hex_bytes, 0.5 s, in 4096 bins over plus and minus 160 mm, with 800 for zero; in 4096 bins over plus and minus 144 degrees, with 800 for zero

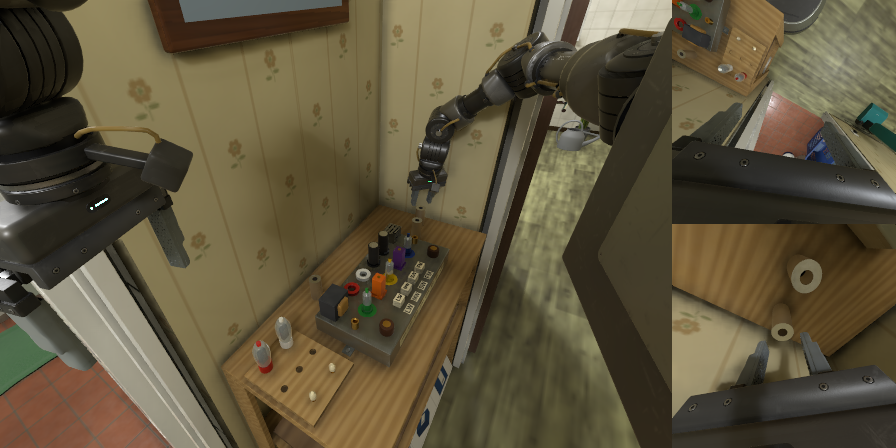R 254 576 930, -5 97 24, -98 0 -20, 45. L -202 218 205, 0 100 0, -28 0 -96, 110. Base. Camera 671, -3 58 82, 100 6 0

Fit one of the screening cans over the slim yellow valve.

88B7FFA0D800800800982800800800800800800000800800800
